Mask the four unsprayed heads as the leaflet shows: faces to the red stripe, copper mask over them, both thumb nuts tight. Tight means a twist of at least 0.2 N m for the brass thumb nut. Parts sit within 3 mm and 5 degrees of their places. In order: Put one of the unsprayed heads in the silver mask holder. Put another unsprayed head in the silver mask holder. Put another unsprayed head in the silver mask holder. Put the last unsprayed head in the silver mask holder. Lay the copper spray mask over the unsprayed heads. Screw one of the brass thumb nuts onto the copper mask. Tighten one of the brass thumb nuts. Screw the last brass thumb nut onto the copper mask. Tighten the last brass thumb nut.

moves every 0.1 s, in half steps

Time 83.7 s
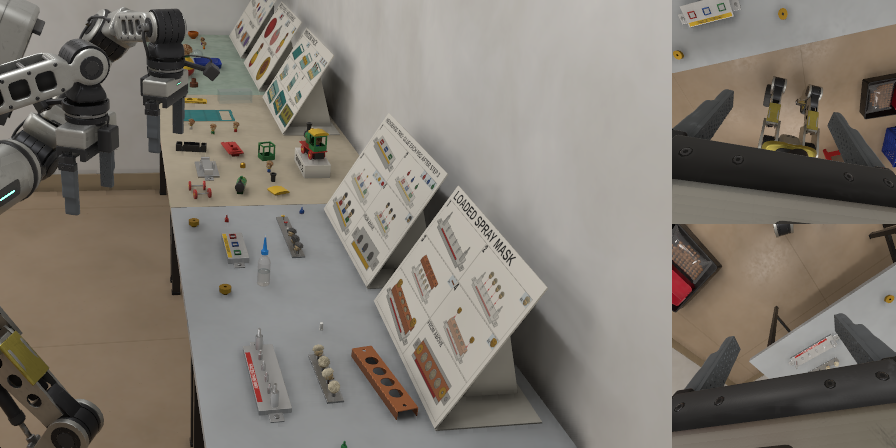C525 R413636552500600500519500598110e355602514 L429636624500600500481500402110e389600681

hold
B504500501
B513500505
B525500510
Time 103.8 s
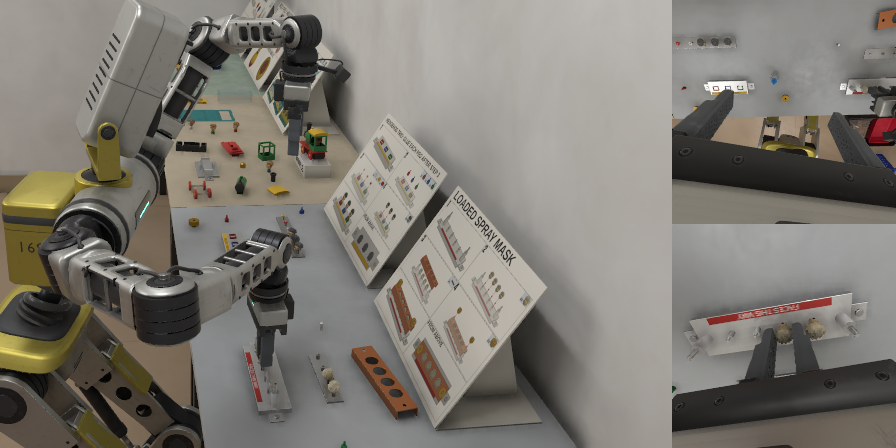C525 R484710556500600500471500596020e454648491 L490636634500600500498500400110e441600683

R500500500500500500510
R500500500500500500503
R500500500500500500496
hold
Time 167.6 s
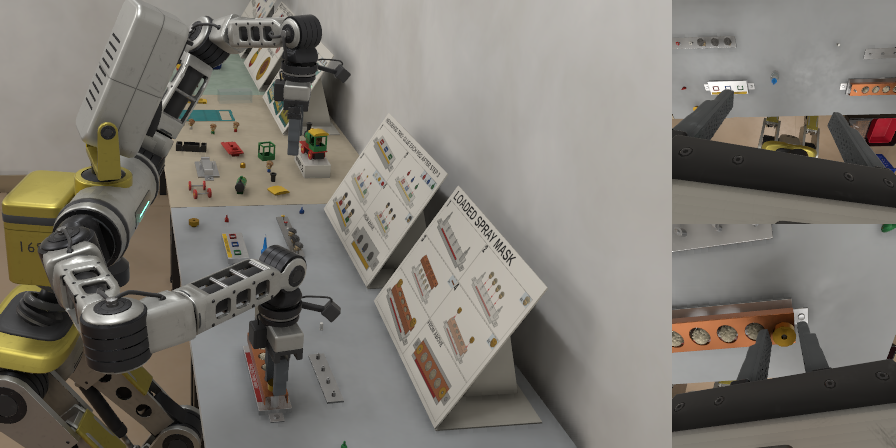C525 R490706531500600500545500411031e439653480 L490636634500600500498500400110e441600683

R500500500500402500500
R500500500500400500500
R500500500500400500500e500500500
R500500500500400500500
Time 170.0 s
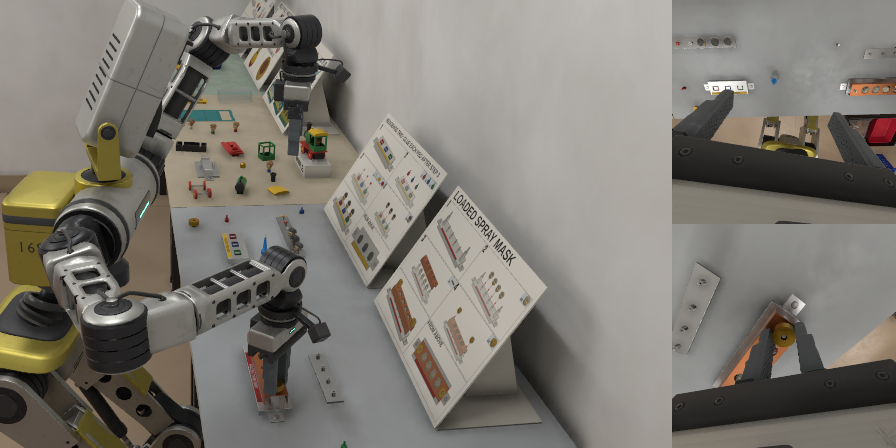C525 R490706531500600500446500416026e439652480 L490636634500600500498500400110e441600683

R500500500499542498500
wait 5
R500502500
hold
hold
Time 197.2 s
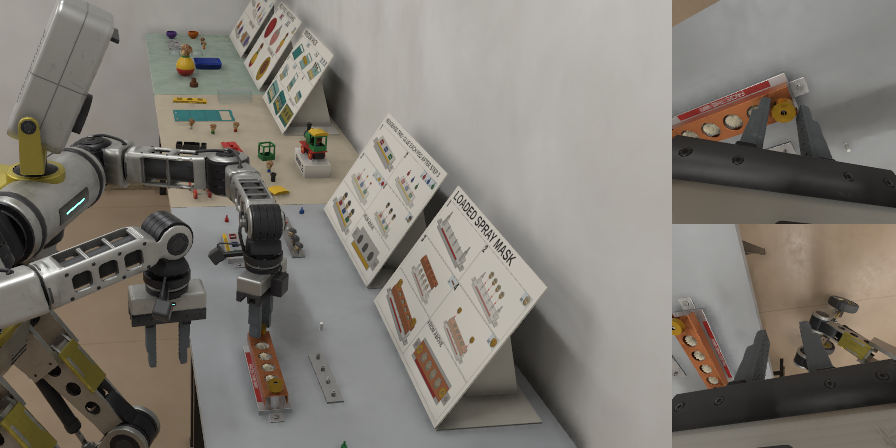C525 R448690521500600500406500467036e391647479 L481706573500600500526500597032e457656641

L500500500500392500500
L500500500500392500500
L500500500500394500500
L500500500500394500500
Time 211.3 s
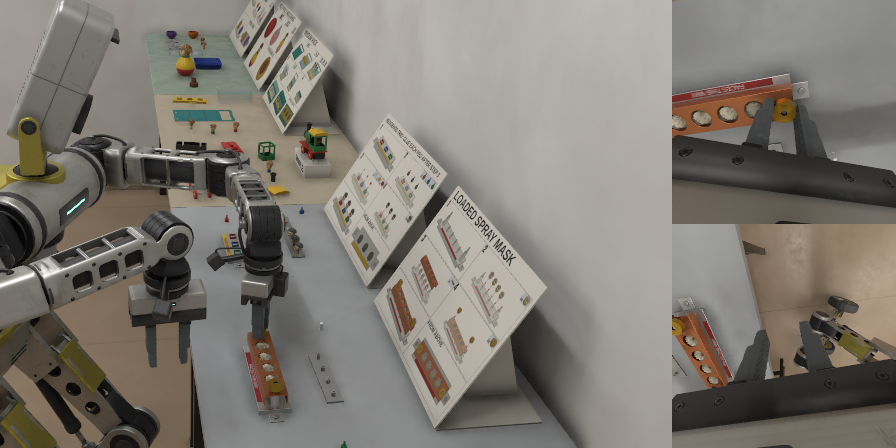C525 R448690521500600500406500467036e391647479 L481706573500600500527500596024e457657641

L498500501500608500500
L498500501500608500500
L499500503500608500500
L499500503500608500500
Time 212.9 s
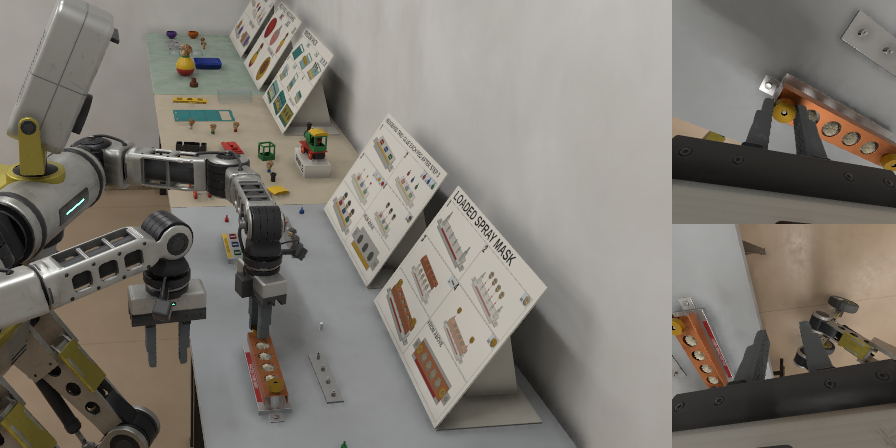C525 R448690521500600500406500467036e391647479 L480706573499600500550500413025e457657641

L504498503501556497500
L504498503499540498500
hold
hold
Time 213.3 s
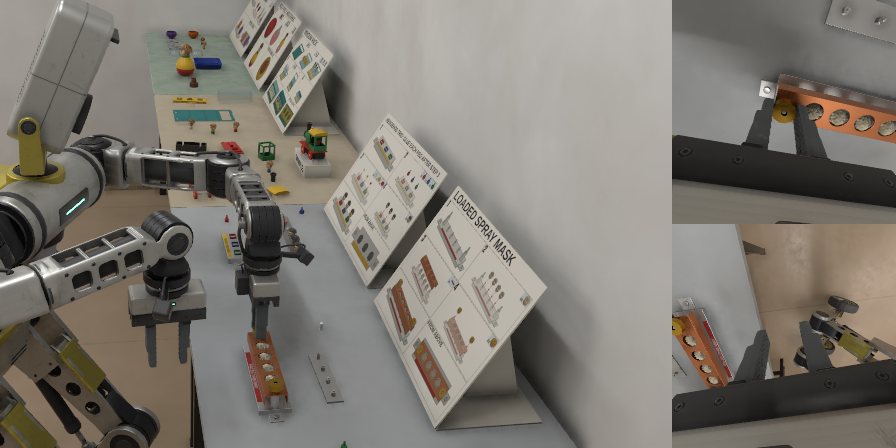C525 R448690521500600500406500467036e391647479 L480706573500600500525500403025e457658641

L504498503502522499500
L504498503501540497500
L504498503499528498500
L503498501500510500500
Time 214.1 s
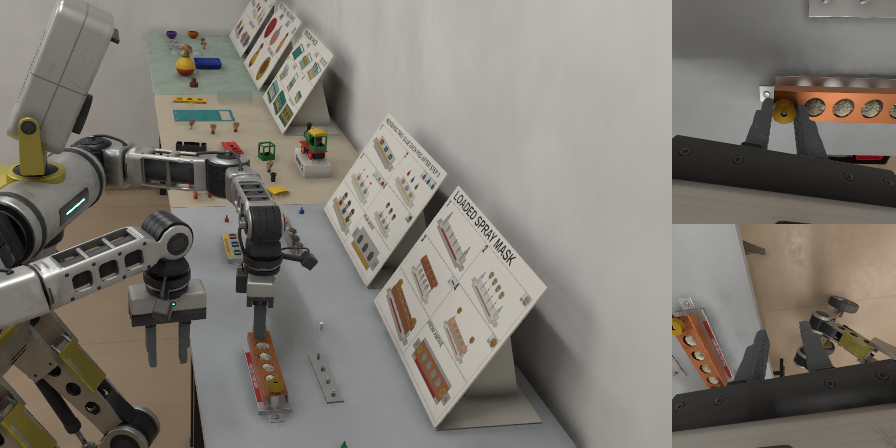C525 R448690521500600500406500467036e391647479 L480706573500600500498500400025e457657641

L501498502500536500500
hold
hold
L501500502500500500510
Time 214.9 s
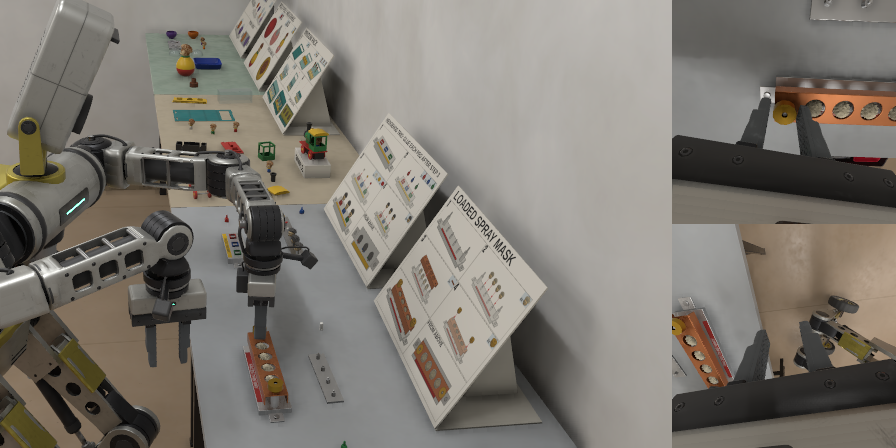C525 R448690521500600500406500467036e391647479 L481706573500600500516500401031e457657641

L498500501500396500500
L499500498500394500500
L500500500500394500500
L500500500498394501500
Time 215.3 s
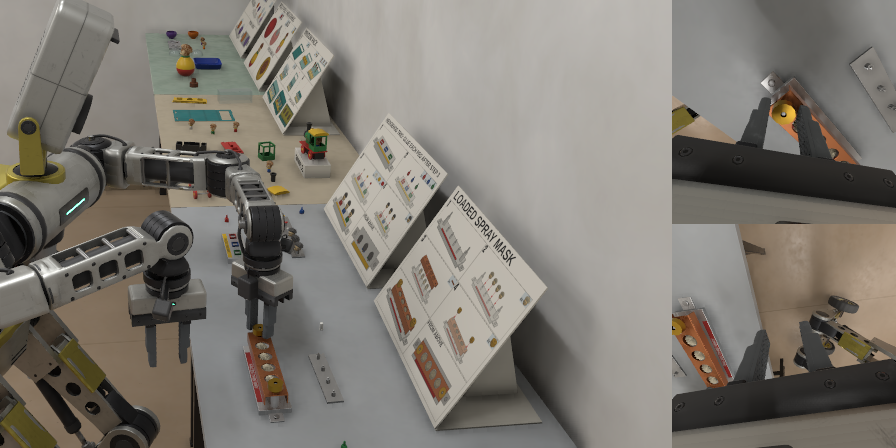C525 R448690521500600500406500467036e391647479 L481706573501600500582500443031e457657641

L500500500498394501500
L500500500500394500500
L500500500500394500500
L500500500500394500500
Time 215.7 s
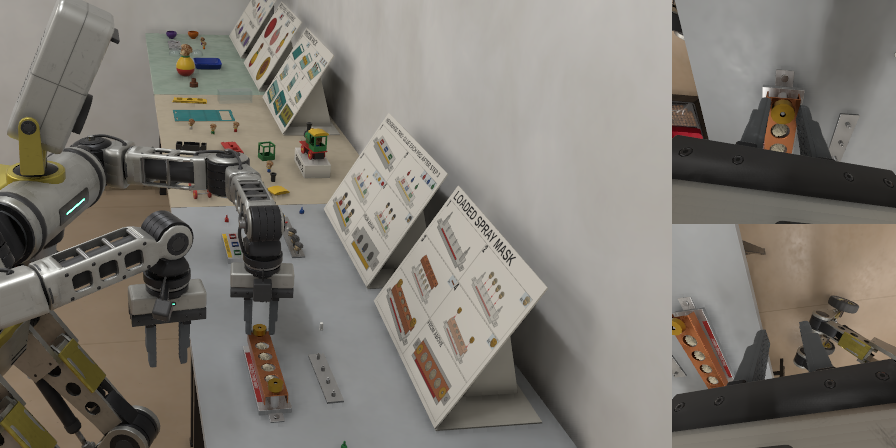C525 R448690521500600500406500467036e391647479 L481706573500600500598500520031e457657641

L500500500500402500500
L500500500500440500500
L500500500500486500469
L500500500500538500500
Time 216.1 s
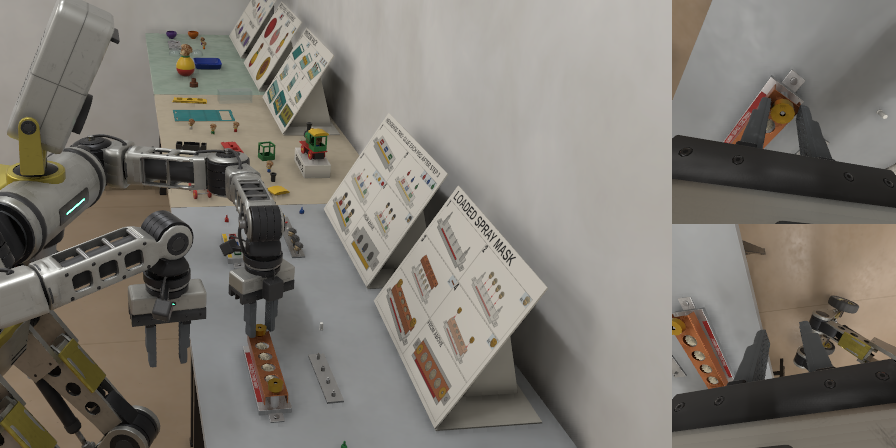C525 R448690521500600500406500467036e391647479 L481706573500600500579500561031e457657641

L500500500500578500500
L503500501500594500500
L504500503500596500500
L504500503500598500500
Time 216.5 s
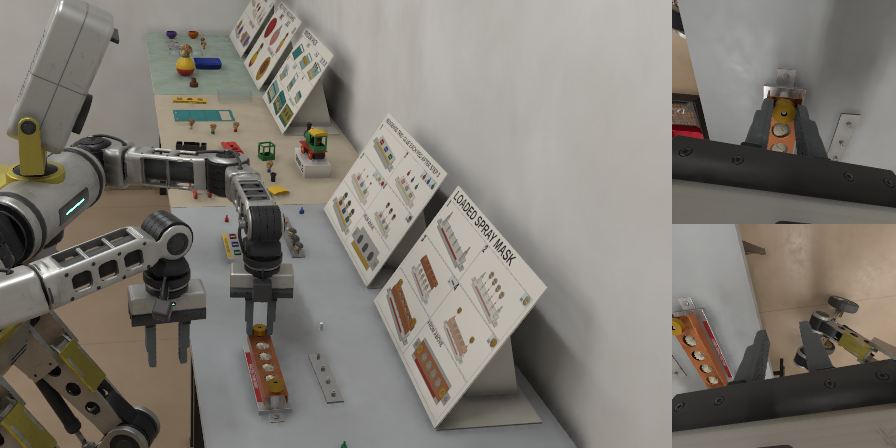C525 R448690521500600500406500467036e391647479 L480706573500600500600500502026e457657641

L504500503502598499500
L503502501502598499500
L503502501500598500500
L502500499500598500500
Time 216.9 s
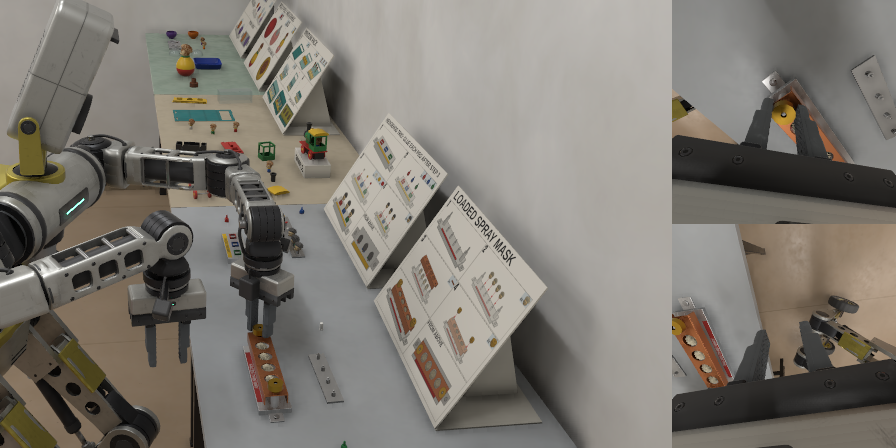C525 R448690521500600500406500467036e391647479 L481706573500600500576500434026e457657641

L500500500500592500500
L500500500500556500500
L500500500500520500500
hold
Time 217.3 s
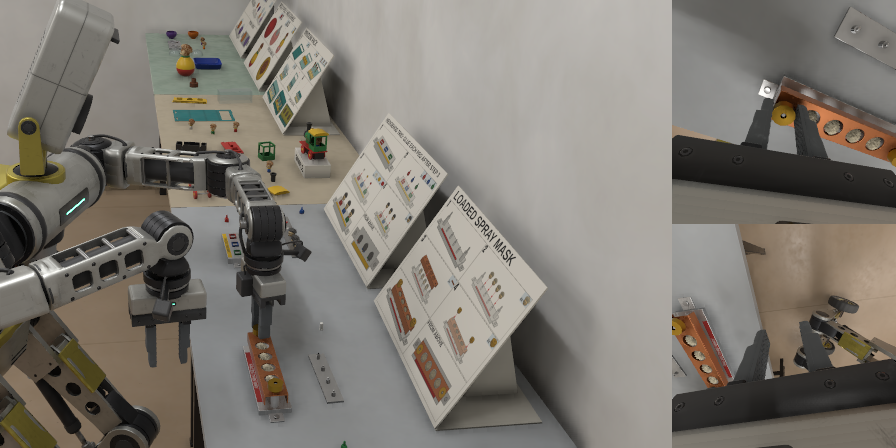C525 R448690521500600500406500467036e391647479 L481706573500600500541500409025e457657641

L498500501500502500500
hold
L498500501500502500511
hold
L500500500
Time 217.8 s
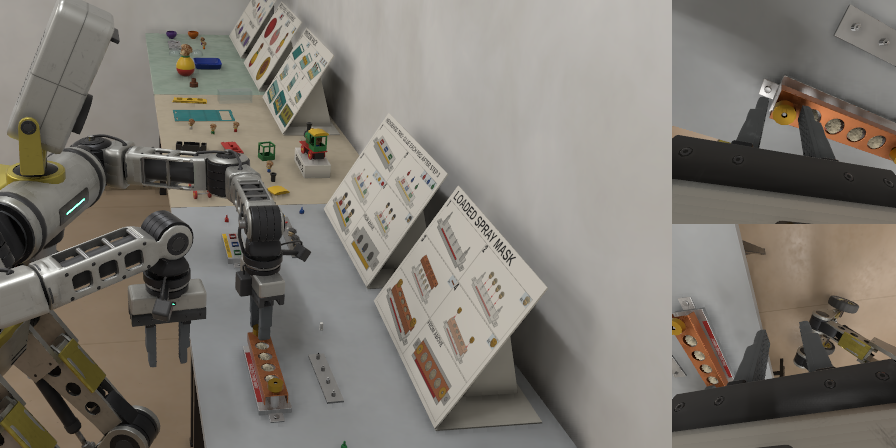C525 R448690521500600500406500467036e391647479 L481706573500600500540500408036e457657641

hold
hold
L500494500
L500484500
L500460500
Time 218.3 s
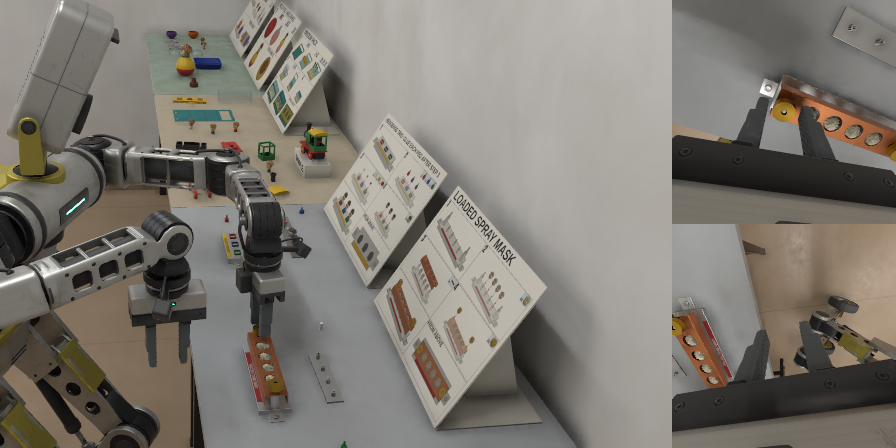C525 R448690521500600500406500467036e391647479 L481704573500600500540500408036e457656641

L497436504
L488418517
L479410533500500500524
L464416554e499444556
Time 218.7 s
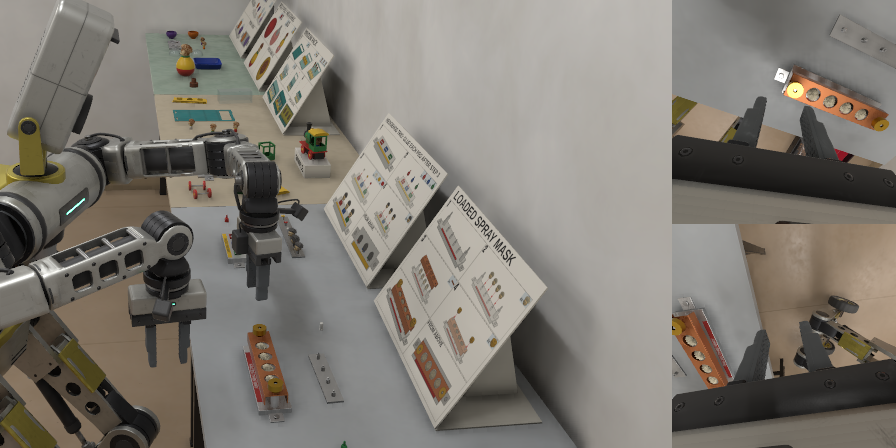C525 R448690521500600500406500467036e391647479 L477685578501600500540499408056e457648644

L455432570e494434577
L457458566e492452573
L465482551
L479496530
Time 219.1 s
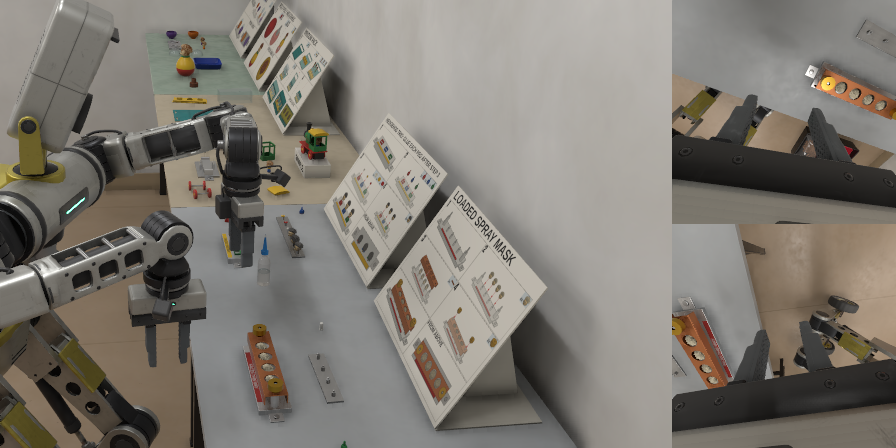C525 R448690521500600500406500467036e391647479 L469677591501600500540499408060e455638660

L491500513
hold
hold
hold
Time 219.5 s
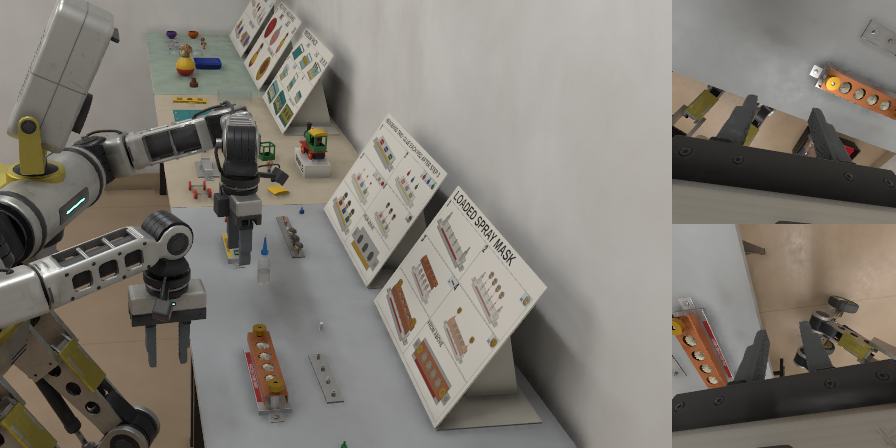C525 R448690521500600500406500467036e391647479 L468677592501600500540500408060e455638661

hold
hold
hold
hold
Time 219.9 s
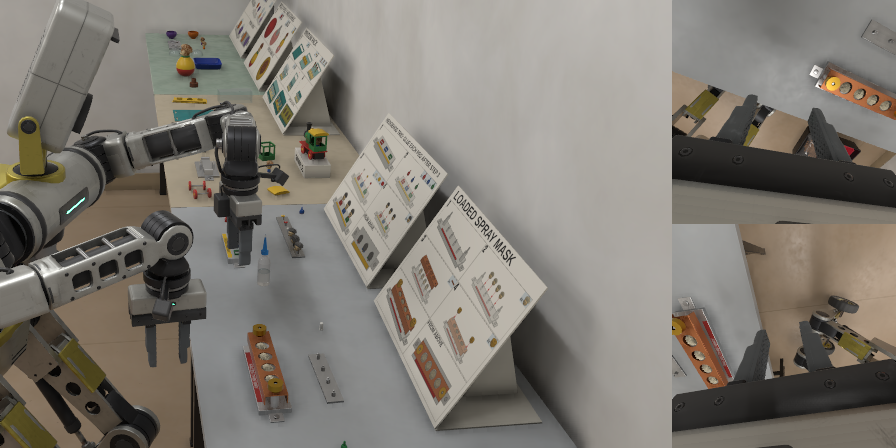C525 R448690521500600500406500467036e391647479 L468677592500600500540500408060e455638661

done
